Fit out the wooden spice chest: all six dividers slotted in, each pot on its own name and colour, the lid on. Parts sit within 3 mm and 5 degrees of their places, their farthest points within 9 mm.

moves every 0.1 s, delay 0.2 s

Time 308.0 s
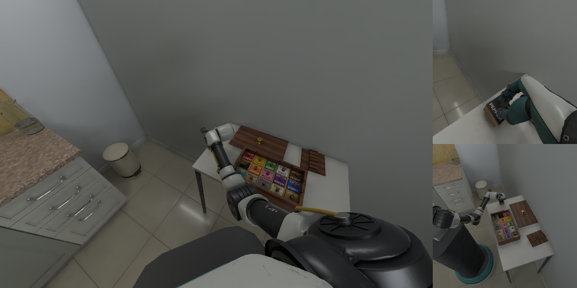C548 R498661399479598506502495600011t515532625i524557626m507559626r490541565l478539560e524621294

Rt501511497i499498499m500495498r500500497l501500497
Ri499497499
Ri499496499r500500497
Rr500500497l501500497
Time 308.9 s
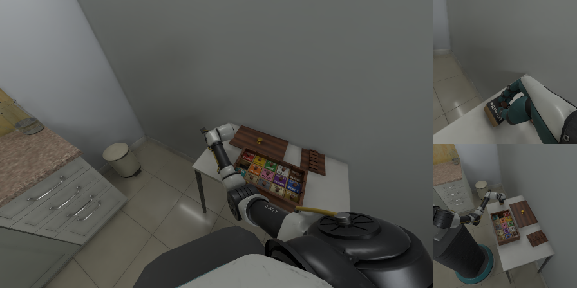C548 R498661399479598505502495600010t515534624i524557626m506559625r490540560l479539554e524622294

R504462495r499501498l500501499
R508451490t500510497i499496498m500495498
R515445483t500511497i499495498l500501499
R522448476501500500500t500512496m500494497r500501499l500501499
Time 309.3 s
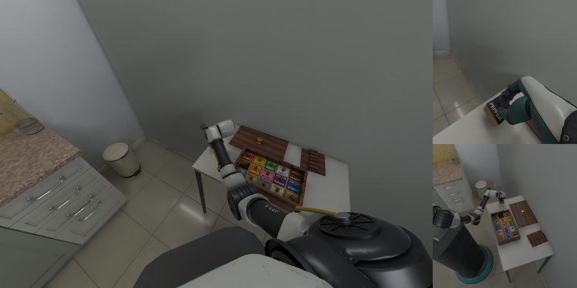C548 R499651398479598506502495600010t515534625i523557626m506559625r490541558l479540553e524621294

R531458468
R538469462501499500500r500501499l500501499
R542481457r500501499
R544490455
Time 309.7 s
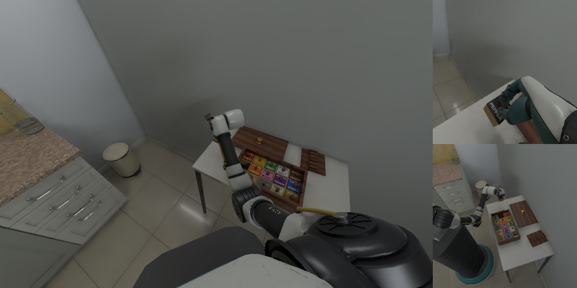C548 R509633389479598507502493600009t515534624i523557625m507559625r490542557l478541551e533626290

R545496455500499500500
R544499455
R542506457501499500500
R537514460
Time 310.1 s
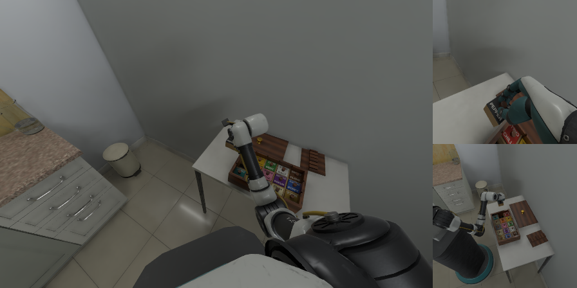C548 R526630372479597508501492600009t515534624i523557625m507559625r490542556l478542551e560630279

R526527471500499500500
R513536483
R503534494499499500500
R499524499
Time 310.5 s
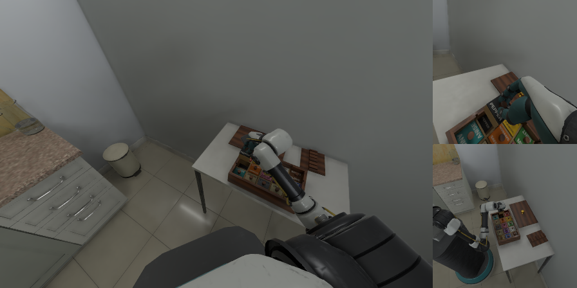C548 R539637359479597509500491600009t515534624i523557625m507559625r490542556l478542551e585623264

R498512501
R499507500
hold
hold
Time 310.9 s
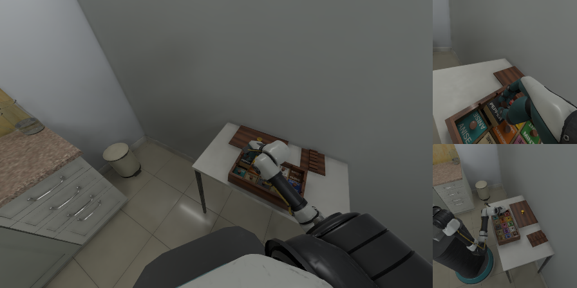C548 R540646358479597508499492600009t515534624i523557625m507559625r490542556l478542551e584625260

hold
hold
hold
hold
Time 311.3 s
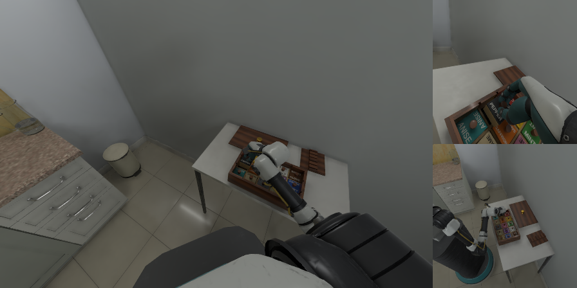C548 R540647358479597508499492600009t515534624i523557625m507559625r490542556l478542551e583625260

R499499501
hold
R498499501
hold
hold
